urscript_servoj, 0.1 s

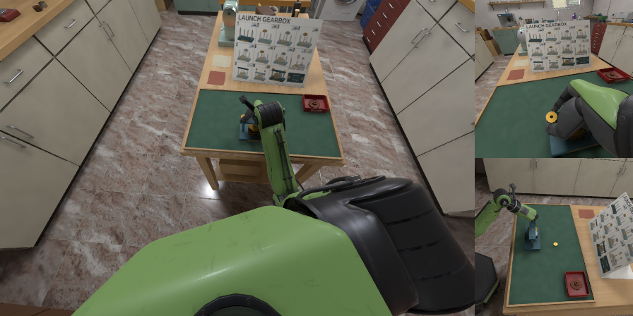R joints 10 6 123 -90 62, 534 -175 128, 36 44 -82, 67 -73 -10, 13, tips 14 27 124, 15 67 126, 7 44 67, -10 41 59. Torso joints 685. Base. Camera 110 -18 639, 43 -13 -89, -29 -96 0
servoj([0.1724, 0.1076, 2.1506, -1.5622, 1.0879])
rq_move(220)
set_thumb([0.014, 0.027, 0.124])
set_index([0.015, 0.067, 0.126])
set_middle([0.007, 0.044, 0.067])
set_ring([-0.010, 0.041, 0.059])
set_torso([0.685])
set_base([0.000, 0.000, 0.0000])

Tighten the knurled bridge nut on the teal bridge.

servoj([0.1734, 0.1075, 2.1488, -1.5618, 1.0859])
rq_move(209)
set_thumb([0.014, 0.025, 0.124])
set_index([0.015, 0.069, 0.126])
set_middle([0.007, 0.044, 0.070])
set_ring([-0.010, 0.040, 0.063])
set_base([0.000, 0.000, 0.0002])
